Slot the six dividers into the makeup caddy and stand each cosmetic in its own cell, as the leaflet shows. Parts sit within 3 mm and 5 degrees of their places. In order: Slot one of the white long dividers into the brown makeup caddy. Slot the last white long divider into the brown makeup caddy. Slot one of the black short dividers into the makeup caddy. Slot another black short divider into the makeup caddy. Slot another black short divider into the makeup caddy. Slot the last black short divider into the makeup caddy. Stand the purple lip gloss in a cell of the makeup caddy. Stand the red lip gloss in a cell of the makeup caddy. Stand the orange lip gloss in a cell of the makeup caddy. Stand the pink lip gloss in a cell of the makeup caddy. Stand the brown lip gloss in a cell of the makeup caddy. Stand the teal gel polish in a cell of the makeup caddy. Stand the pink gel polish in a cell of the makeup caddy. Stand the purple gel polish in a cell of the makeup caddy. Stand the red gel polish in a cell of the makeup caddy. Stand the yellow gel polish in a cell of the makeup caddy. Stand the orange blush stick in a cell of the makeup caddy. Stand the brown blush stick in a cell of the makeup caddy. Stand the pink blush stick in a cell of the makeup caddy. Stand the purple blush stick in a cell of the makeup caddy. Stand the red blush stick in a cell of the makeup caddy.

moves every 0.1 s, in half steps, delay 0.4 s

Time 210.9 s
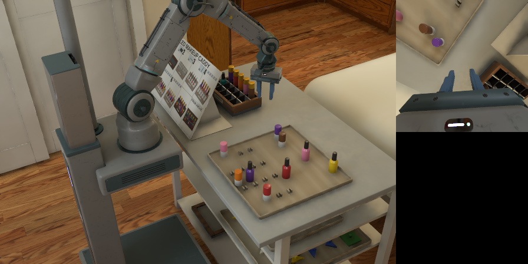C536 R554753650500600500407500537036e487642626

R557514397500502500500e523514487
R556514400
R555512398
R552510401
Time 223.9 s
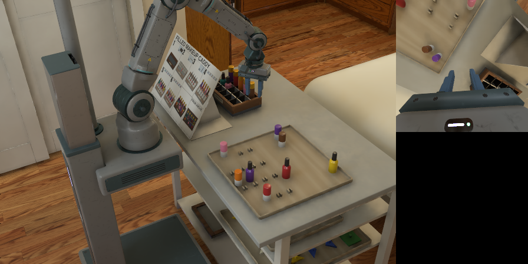C536 R541743640500600500410500543036e476631616

R488528385
R485530386
R480532386500502500500
R478536386
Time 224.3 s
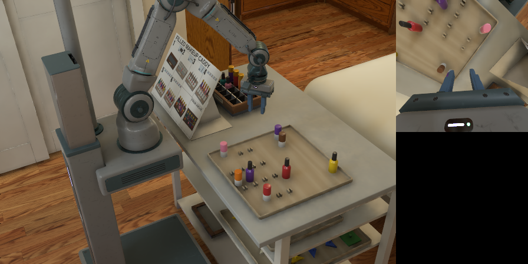C536 R540746616500600500410500543036e477630608

R475536390
R478534402
R481528417
R487520443
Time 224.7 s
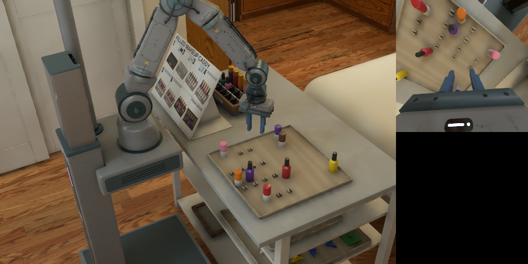C536 R537752593500600500410500543036e480630599

R492510467
R494504485
hold
hold
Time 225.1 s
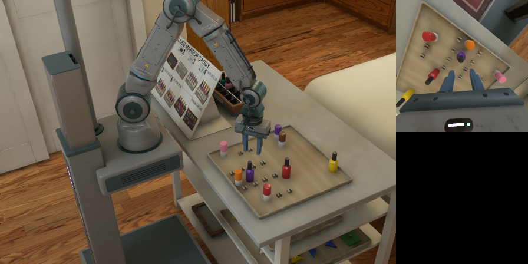C536 R532758573500600501410500543036e484632590

hold
hold
hold
R487494505
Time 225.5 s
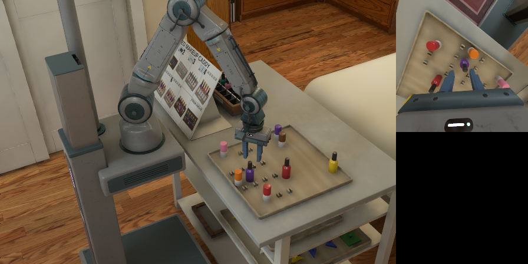C536 R532760568500600500410499543036e483632588

R490496502
R493500498
R493502498
R495502498
